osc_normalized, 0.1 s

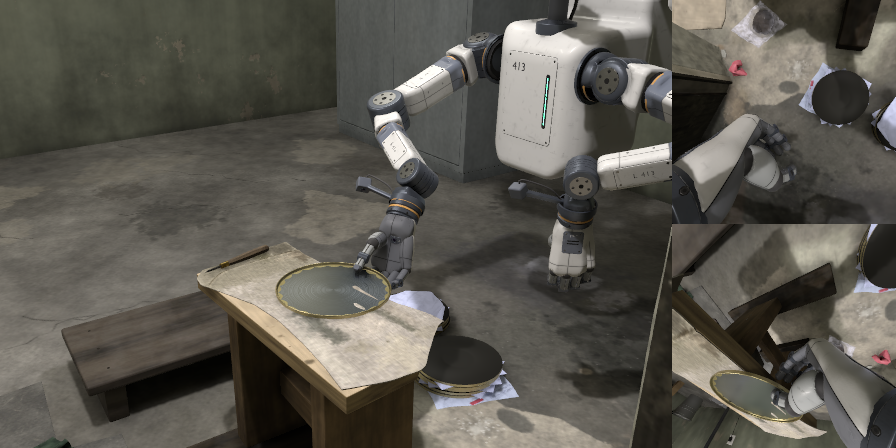R 582 112 330, 89 45 -10, -9 -4 -100, 14, tips 15 28 124, 21 56 124, 4 59 125, -13 57 122, -28 59 109. L 198 198 278, -51 -55 -66, -45 -49 75, 22, tips 15 -29 124, 21 -65 125, 4 -66 125, -13 -66 122, -27 -68 109. Camera 1148 985 864, -47 -79 -39, -86 52 -2

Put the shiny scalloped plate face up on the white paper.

[0.003, 0.002, 0.008, 0.003, -0.006, 0.000, 1.00, -0.004, -0.012, 0.006, 0.005, 0.010, 0.003, 0.000, 0.000, 0.000, 0.000, 0.000, 0.000, 0.000, 0.000, 0.000, 0.000, 0.000, 0.000, 0.000, 0.000, 0.000, 0.54, 0.000, 0.000, 0.000, 0.000, 0.000, 0.000, 0.000, 0.000, 0.000, 0.000, 0.000, 0.000, 0.000, 0.000, 0.000]
